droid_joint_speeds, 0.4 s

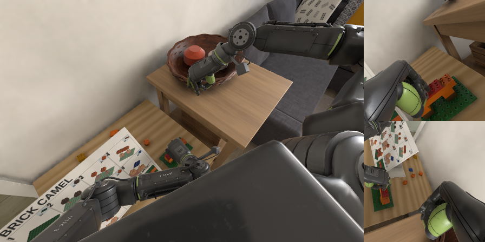R joints 110 75 -115 116 113 -51 -37, 400 -255 1019, -1 -1 -100, 38 92 -1, 0, tips 21 44 80, 17 46 124, 6 44 74, -10 41 66, -23 38 59. L joints 33 -7 -101 89 -20 -108 108, 316 -121 791, 33 1 -95, -92 -22 -32, 0, tips 21 -44 81, 17 -49 125, 6 -44 75, -10 -40 66, -22 -38 60. Torso joints 469. Base. Head -26 58. Camera 85 -34 1424, 48 -23 -85, -44 -90 0

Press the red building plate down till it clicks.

[0.00, 0.00, 0.00, 0.00, 0.00, 0.00, 0.00, 1.00, 0.000, 0.000, 0.000, 0.000, 0.000, 0.000, 0.000, 0.000, 0.000, 0.000, 0.000, 0.000, 0.000, 0.000, 0.000, -0.16, 0.24, 0.20, 0.30, -0.26, 0.01, -0.25, 1.00, 0.000, 0.000, 0.000, 0.001, 0.003, 0.000, 0.000, 0.000, 0.000, 0.000, 0.000, 0.000, 0.000, 0.000, 0.000, 0.000, 0.000, 0.000, 0.000, 0.00, 0.00]
